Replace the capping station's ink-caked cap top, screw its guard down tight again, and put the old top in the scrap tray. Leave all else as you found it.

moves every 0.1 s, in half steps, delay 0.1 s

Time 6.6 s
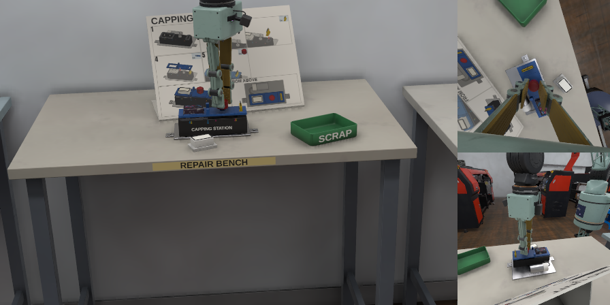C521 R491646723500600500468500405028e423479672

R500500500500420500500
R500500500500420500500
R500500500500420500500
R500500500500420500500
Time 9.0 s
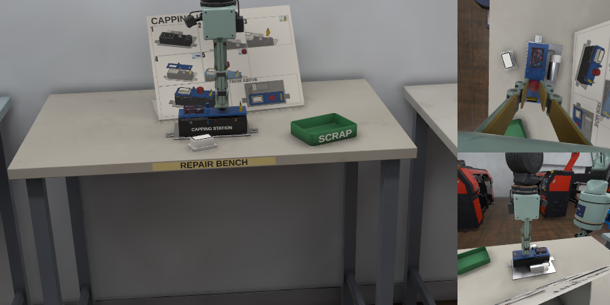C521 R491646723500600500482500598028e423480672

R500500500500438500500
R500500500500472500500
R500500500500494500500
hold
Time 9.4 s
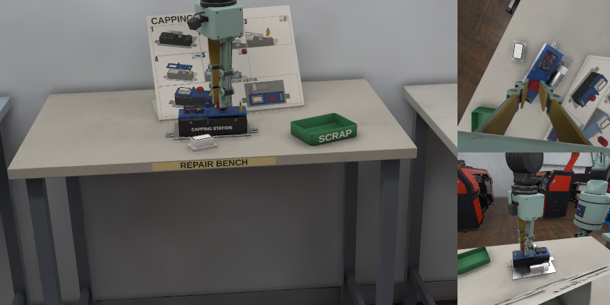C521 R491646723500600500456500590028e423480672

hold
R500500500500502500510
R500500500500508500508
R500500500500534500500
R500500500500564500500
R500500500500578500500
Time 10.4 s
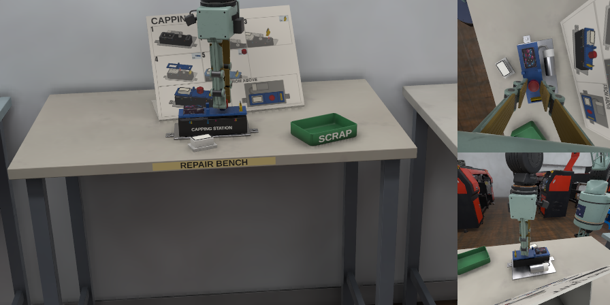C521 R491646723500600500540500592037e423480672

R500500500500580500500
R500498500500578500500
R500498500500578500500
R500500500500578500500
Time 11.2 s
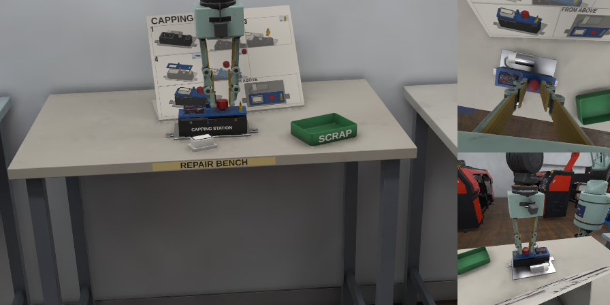C521 R491646722500600500600500494037e423479671

R500500500498578501500
R500500500498578501500
R500500500500580500500
R500500500500580500500
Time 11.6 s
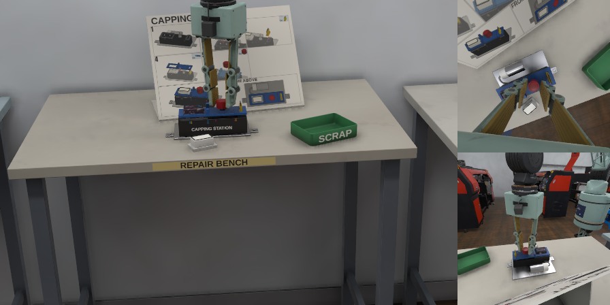C521 R491646722500600500579500439037e423480672

R500498500500578500500
R500500500500578500500
R500500500500580500500
R500500500500580500500
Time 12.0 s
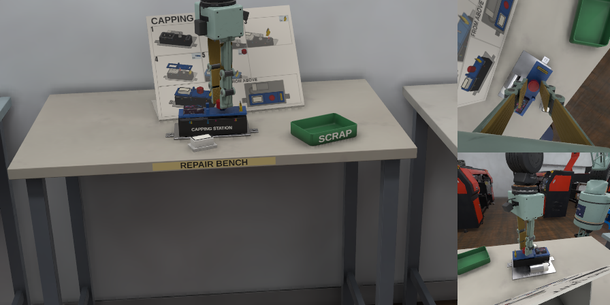C521 R491646722500600500530500405037e423479672

R500502500500580500500
R500500500500580500500
R500500500500578500500
R500500500500578500500
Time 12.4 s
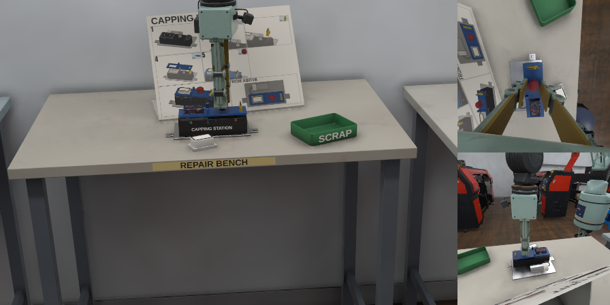C521 R491646722500600500471500404037e423479672

R500500500500580500500
R500500500500580500500
R500500500500580500500
R500500500500578500500
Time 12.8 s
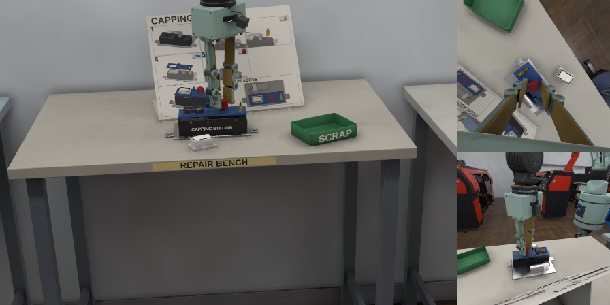C521 R491646722500600500421500438037e423479672

R500500500500578500500
R500500500500580500500
R500500500500580500500
R500500500500580500500
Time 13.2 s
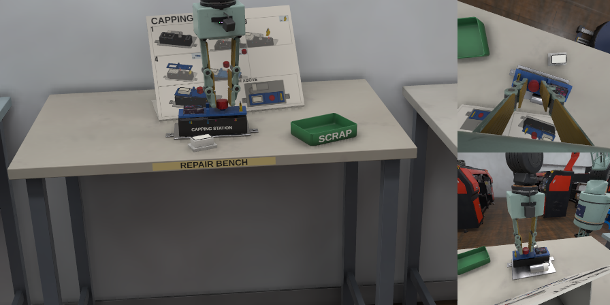C521 R491646722500600500400500494037e423479672

R500500500500580500500
R500500500500580500500
R500500500500578500500
R500500500500572500463
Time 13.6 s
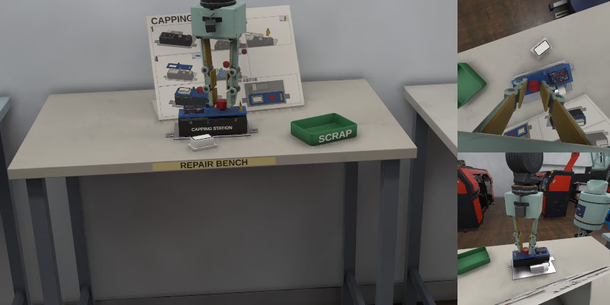C521 R491646722500600500414500552037e423479672

R500500500500546500500
R500500500500510500500
R500500500500466500500
R500500500500434500500
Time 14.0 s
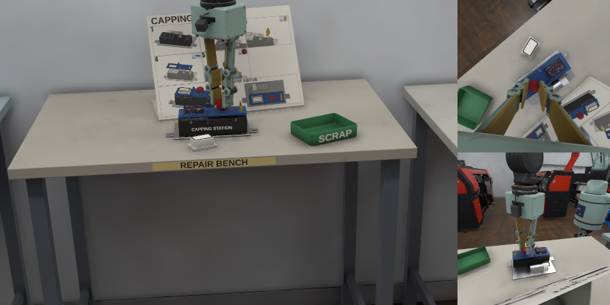C521 R491646722500600500420500560027e423479672

R500500500500420500500
R500500500500420500500
R500500500500420500500
R500500500500420500500
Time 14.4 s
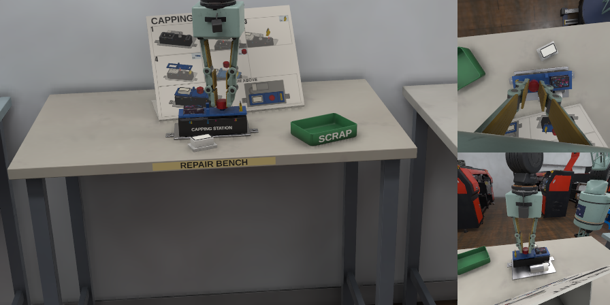C521 R491646722500600500400500504026e423479672

R500500500500420500500
R500500500500420500500
R500500500500420500500
R500500500500422500500
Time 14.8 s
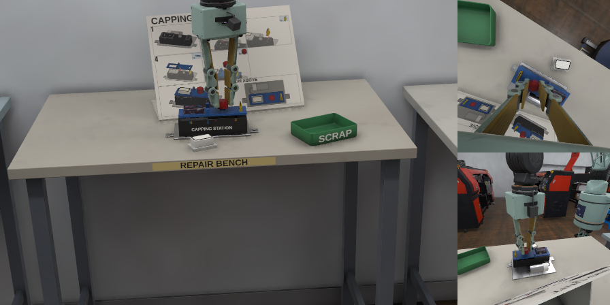C521 R491646722500600500416500446026e423479672

R500500500500422500500
R500500500500420500500
R500500500500420500500
R500500500500420500500
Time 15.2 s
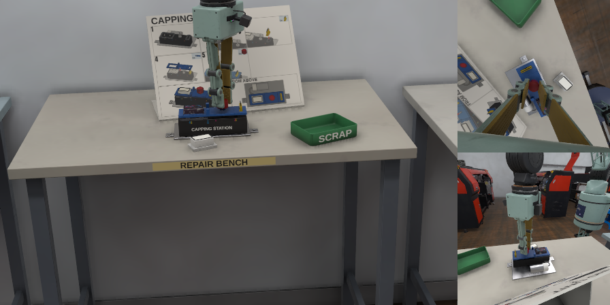C521 R491646722500600500461500408026e423479672

R500500500500420500500
R500500500500420500500
R500500500500420500500
R500500500500422500500
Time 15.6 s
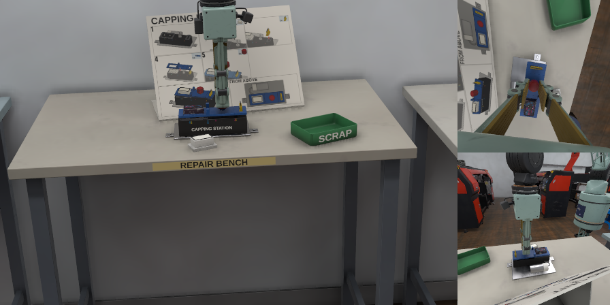C521 R491646723500600500521500402026e423479672

R500500500500422500500
R500500500500420500500
R500500500500420500500
R500500500500420500500
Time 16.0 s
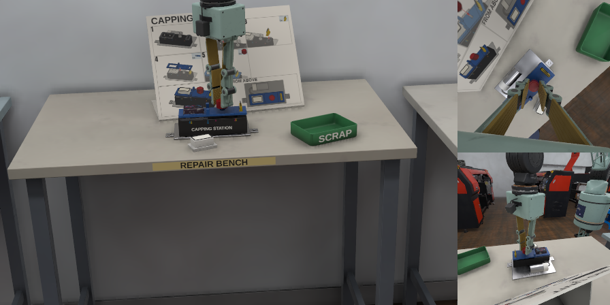C521 R491646723500600500573500431026e423479672

R500498500500420500500
R500500500500420500500
R500500500500420500500
R500500500500420500500
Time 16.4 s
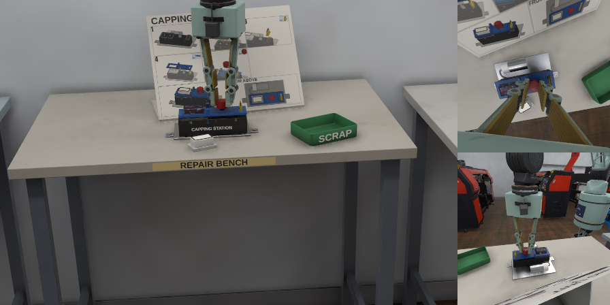C521 R491646723500600500599500486026e423479672

R500500500500422500500
R500500500500422500500
R500498500500420500500
R500498500500420500500
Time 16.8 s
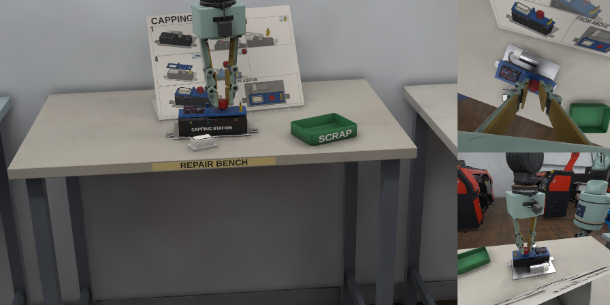C521 R491646723500600500590500544026e423479672

R500498500500420500500
R500498500500420500500
R500500500500420500500
R500500500500420500500
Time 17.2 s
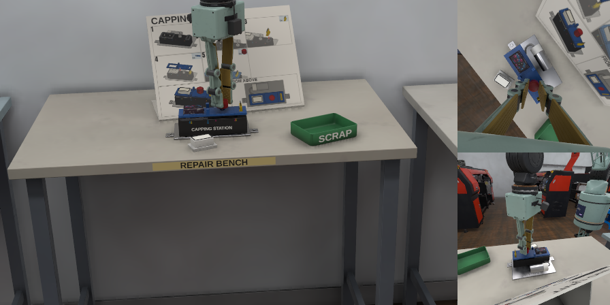C521 R491646723500600500548500587026e423479672

R500500500500420500500
R500498500500422500500
R500498500500422500500
R500500500500420500500
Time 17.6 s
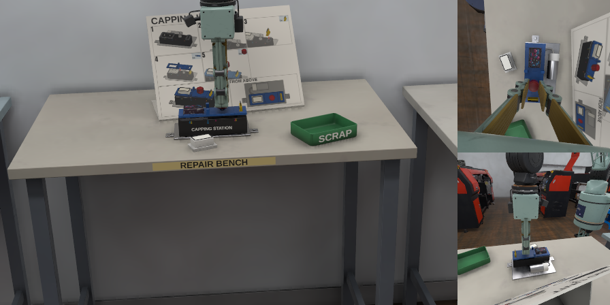C521 R491646722500600500490500600026e423479672

R500500500500426500500
R500500500500454500500
hold
R500500500500498500500
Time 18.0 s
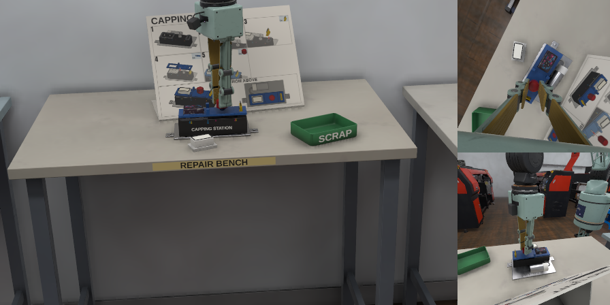C521 R491646722500600500456500590026e423479672

hold
R500500500500500500510
hold
R500500500500508500500
R500500500500536500500
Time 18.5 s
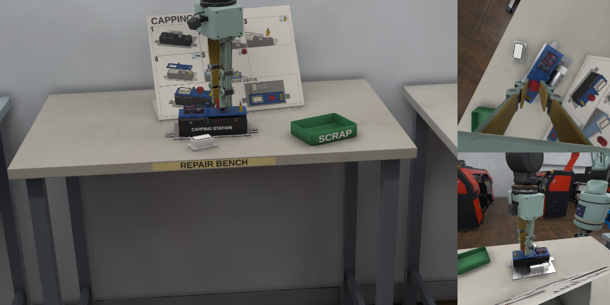C521 R491646722500600500456500590037e423479672

R500500500500564500500
R500500500500578500500
R500500500500580500500
R500500500500580500500
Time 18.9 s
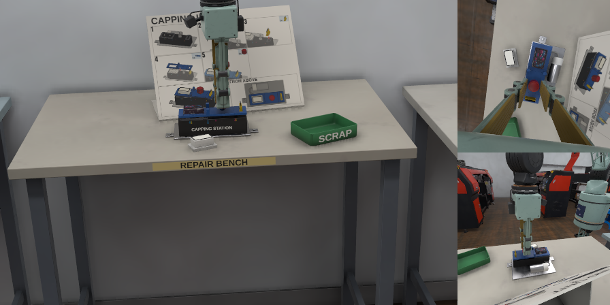C521 R491646722500600500503500600037e423479672

R500500500500580500500
R500500500500580500500
R500500500500578500500
R500500500500580500500
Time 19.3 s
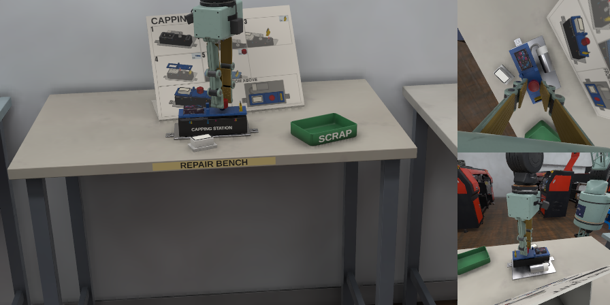C521 R491646722500600500559500580037e423479672

R500498500500580500500
R500500500500580500500
R500500500500578500500
R500500500498578501500
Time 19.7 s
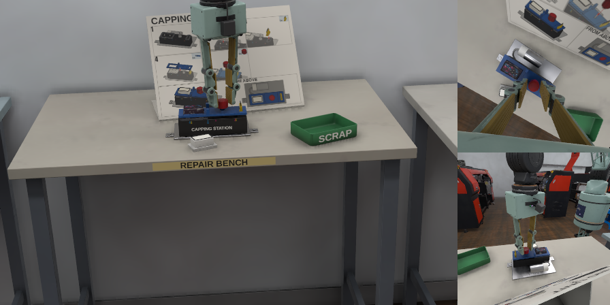C521 R491645722500600500595500532037e423479671

R500500500500580500500
R501500502500580500500
R500500500500578500500
R500500500500580500500
